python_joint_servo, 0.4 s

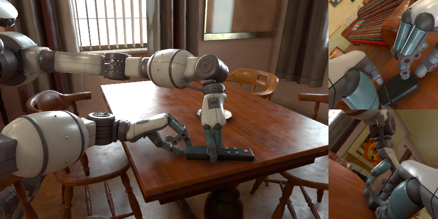R joints 126 51 -100 115 -10 -61 99, 904 -148 33, 74 4 -67, 67 5 74, 6, tips 21 39 153, 24 77 155, 9 54 93. L joints 127 2 -74 38 104 -69 -58, 995 -145 24, 9 -3 -100, -6 100 -3, 37, tips 22 -18 154, 21 -98 155, 8 -54 93. Torso joints 177. Camera 930 -784 403, -12 92 -37, 99 12 0
right.servo_j([2.199, 0.891, -1.745, 2.009, -0.166, -1.068, 1.736])
right.gripper.move(0.006)
right.move_thumb(0.021, 0.039, 0.153)
right.move_index(0.024, 0.077, 0.155)
right.move_middle(0.009, 0.054, 0.093)
left.servo_j([2.222, 0.039, -1.287, 0.660, 1.810, -1.211, -1.014])
left.gripper.move(0.037)
left.move_thumb(0.022, -0.018, 0.154)
left.move_index(0.021, -0.098, 0.155)
left.move_middle(0.008, -0.054, 0.093)
torso.move(0.177)

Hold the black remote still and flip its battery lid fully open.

right.servo_j([2.209, 0.882, -1.760, 1.989, -0.170, -1.055, 1.750])
right.move_thumb(0.022, 0.038, 0.153)
right.move_index(0.023, 0.077, 0.155)
right.move_middle(0.008, 0.054, 0.093)
left.servo_j([2.232, 0.044, -1.321, 0.666, 1.843, -1.199, -1.013])
left.gripper.move(0.028)
left.move_thumb(0.022, -0.023, 0.153)
left.move_index(0.022, -0.090, 0.155)
